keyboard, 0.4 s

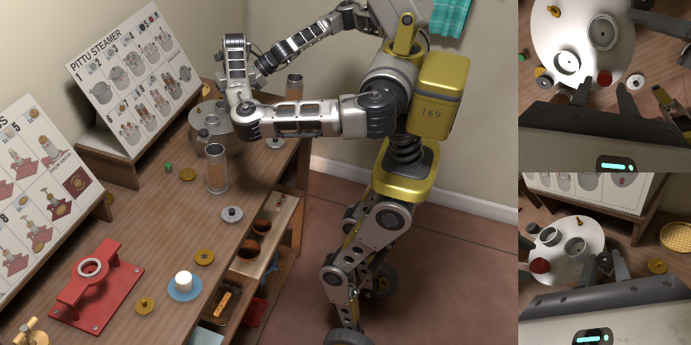R -87 928 1398, -78 57 -24, -30 -1 95, 28. L -65 898 1274, 0 100 0, 92 0 38, 44. Base. Camera 1051, 0 68 74, 100 -1 0

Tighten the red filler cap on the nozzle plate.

R> x6 L> f25 i1
